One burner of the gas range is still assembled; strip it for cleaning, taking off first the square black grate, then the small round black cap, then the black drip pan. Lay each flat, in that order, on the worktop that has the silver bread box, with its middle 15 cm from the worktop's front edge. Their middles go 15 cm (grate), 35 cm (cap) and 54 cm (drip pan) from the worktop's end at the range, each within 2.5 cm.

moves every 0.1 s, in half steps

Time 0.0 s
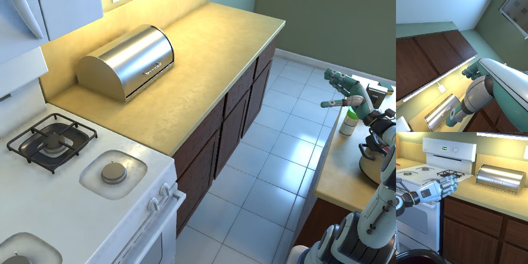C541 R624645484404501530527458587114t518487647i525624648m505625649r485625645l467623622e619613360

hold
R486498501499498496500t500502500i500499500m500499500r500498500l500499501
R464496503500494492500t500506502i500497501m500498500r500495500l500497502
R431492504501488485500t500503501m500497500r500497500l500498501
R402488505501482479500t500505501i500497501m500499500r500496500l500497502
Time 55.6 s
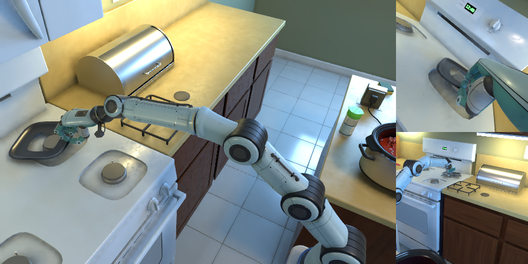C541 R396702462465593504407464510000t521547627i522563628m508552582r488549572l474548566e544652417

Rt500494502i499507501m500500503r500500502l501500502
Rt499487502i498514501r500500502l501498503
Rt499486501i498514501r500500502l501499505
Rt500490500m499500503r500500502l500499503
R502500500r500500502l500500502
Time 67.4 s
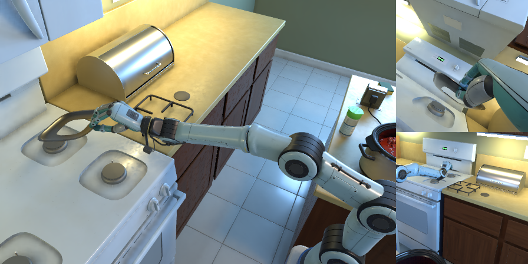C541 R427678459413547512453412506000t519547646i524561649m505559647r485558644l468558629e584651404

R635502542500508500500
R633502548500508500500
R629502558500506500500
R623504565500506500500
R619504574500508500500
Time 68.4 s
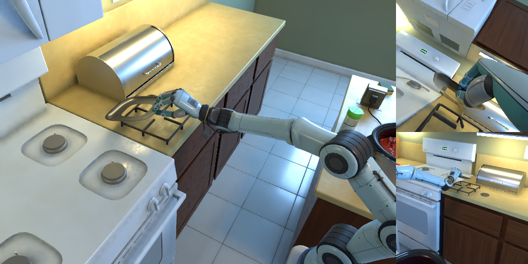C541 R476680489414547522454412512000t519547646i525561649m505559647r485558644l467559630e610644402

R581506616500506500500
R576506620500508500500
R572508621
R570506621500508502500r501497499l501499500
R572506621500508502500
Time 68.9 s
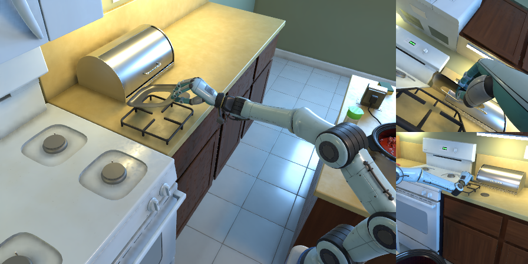C541 R492681514416547525455412514000t519546646i527560649m506559648r485559645l467559630e610646412

R572506621500508502500
R572506621500508500500
R570506621502508500500
R570508621500508500500
R572506621500508502500l502499499
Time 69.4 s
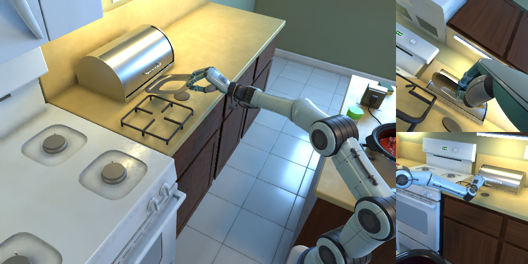C541 R507683539417547529455412516000t519546646i527560649m506559648r486559645l467559630e610649427

R572508621500508502500
R572508621502508501500
R569512617502508500500
R568518611500508500500
R564524602500510498500
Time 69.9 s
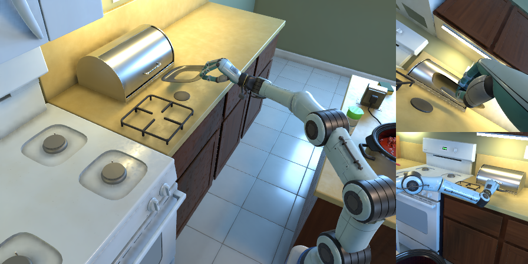C541 R521685564419548533456412518000t519546646i527560649m506559648r486559645l468559630e612655443

R560532597500510498500
R555538583499510496500
R550544572497508495500
R543544551495508489500i496481490m500496498r500497498
R533540527492504483500
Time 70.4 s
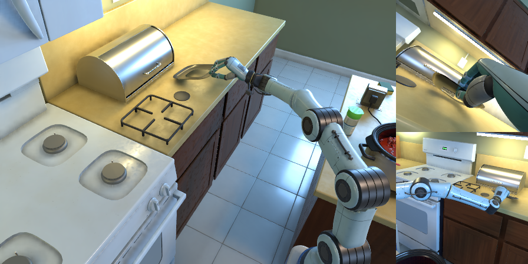C541 R533693581423552537454414523000t519546646i527560649m506559648r486558645l468559630e615662454

R522536507491502481500
R514534499491502481500
R509536496492502483500
R505536497492500485500i496483491l500501500
R503528497495500487500
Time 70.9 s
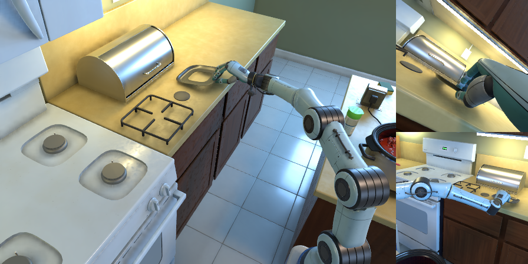C541 R536701582430563534444422528000t519545647i527559648m506559648r485559644l469559629e616661455

R502518500
hold
R500502498t500527488i496484492m500496498l499500500
hold
R500500498498500499500
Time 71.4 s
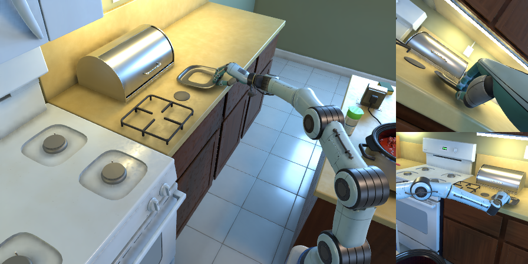C541 R537704582432565534441424529000t518544647i526559648m506560648r485559644l467560629e616661455

hold
hold
hold
R500500500500500500500t500520492i498488494m500496498r500498499
Rt500507498i499496499m500499500r500499500
Rt500499500i500501500m500501500r500501500
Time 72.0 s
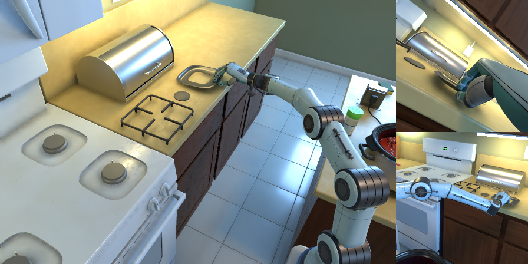C541 R536704582432566533441424529000t518543647i525559648m505560648r485559645l467560629e616660455

Rl500501500
Ri500501500m500501500r500501500l500502500
Rt500500499i500501500m500502500r500501500l500502500
Rt500498500i500503500m500504500r500503500l500504500
Rt500494500i501510500m500508500r500508500l500507500
Rt500493501i500510501m500509501r500509500l499509500
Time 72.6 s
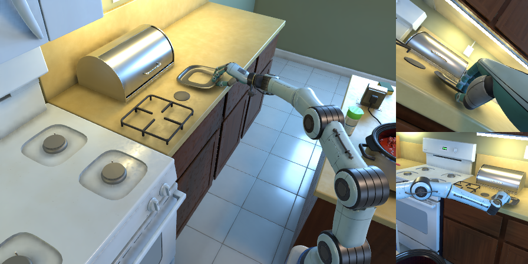C541 R536704582432566533441425529009t518540647i526567648m505567648r485565644l467567629e616660455

Rt500493501r500510500l500509500
Rt500492502i499505501m499505501r500507500l500509501
R500496500t500487501i499506500m499506500r500508500l500509501
R502490500t500483501i500508500m500507500r500508500l500509500
R513490493t500482501i500506500
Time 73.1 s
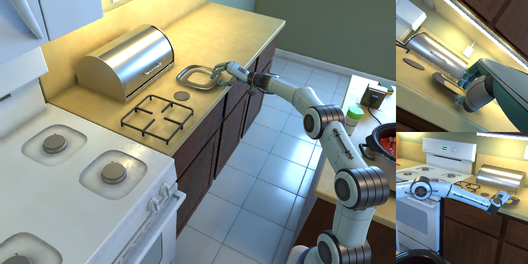C541 R536702582432566533441424529028t518532647i525578649m505578649r485579644l467581630e616660455

R526494488i500502500r500502500l501502500
R535496483t499488501i500501500m500502500r500501500l500501500
R539492480t499486501i500504500m500504500r500504500l500504500
R540474480500500502500t499485501i500505500m500505500r500505500l500505500
R544454479501500504500t499487501i500505500r500505500l500504500
